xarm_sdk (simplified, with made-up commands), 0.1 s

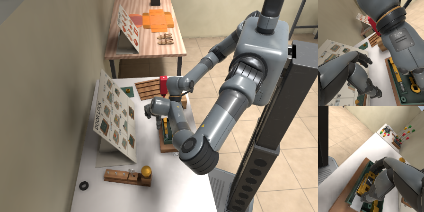R 327 86 80, 5 -6 -100, -44 89 -8, 71, tips 16 1 124, 27 88 125, 6 89 125, -13 41 62. L 428 159 142, 1 1 -100, -71 71 0, 82, tips 16 2 124, 28 -96 124, 6 -97 125, -13 -40 66. Base. Camera 88 897 1005, 29 -67 -69, -92 -39 -1
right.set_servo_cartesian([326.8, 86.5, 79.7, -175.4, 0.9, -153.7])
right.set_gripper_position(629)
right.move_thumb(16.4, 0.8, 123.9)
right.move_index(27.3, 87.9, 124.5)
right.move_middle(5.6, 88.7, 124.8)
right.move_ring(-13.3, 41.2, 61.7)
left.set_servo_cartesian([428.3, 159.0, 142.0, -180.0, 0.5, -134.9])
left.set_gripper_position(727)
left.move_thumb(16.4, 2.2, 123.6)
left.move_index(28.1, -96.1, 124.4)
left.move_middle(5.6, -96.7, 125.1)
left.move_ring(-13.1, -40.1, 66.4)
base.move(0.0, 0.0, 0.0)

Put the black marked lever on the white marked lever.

right.set_servo_cartesian([327.1, 86.6, 75.6, -175.2, 1.5, -154.1])
right.set_gripper_position(498)
right.move_thumb(16.0, 4.9, 123.7)
right.move_index(27.3, 85.2, 125.4)
right.move_middle(5.6, 87.0, 124.8)
right.move_ring(-13.2, 41.2, 61.6)
left.set_servo_cartesian([428.3, 159.0, 142.1, -180.0, 0.5, -134.9])
left.set_gripper_position(723)
left.move_thumb(16.4, 1.3, 123.6)
left.move_index(27.8, -96.4, 124.4)
left.move_middle(5.6, -95.8, 124.8)
left.move_ring(-13.3, -40.0, 65.9)
